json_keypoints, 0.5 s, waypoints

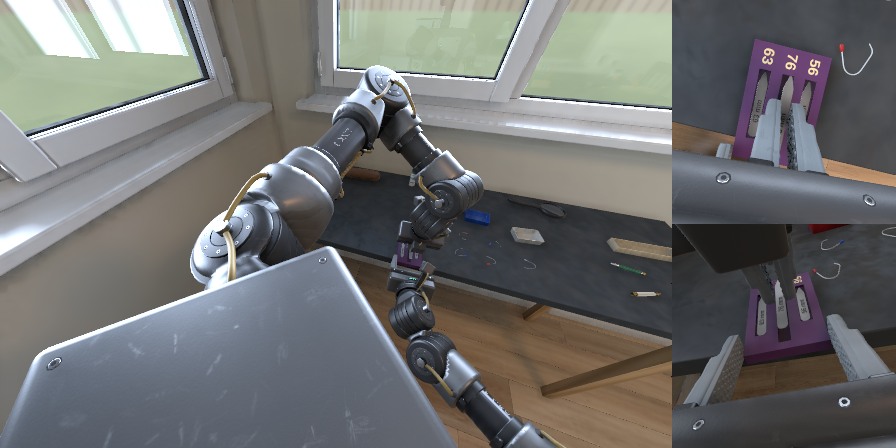R 454 335 778, 64 71 -31, 74 -67 0, 74. L 488 370 800, 26 30 -92, 75 -67 -1, 8. Camera 86 74 1328, 31 64 -70, 90 -43 0
{"right": {"points": [377.6, 250.2, 815.2, 419.1, 366.4, 778.2, 488.7, 303.7, 777.9]}, "left": {"points": [456.3, 333.9, 910.1, 497.9, 360.7, 799.9, 477.2, 379.2, 800.1]}}

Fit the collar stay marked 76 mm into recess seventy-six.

{"right": {"points": [377.7, 250.6, 815.1, 421.0, 365.1, 777.9, 486.9, 305.7, 777.7]}, "left": {"points": [455.9, 335.2, 898.3, 494.9, 364.2, 788.1, 479.9, 377.8, 788.2]}}
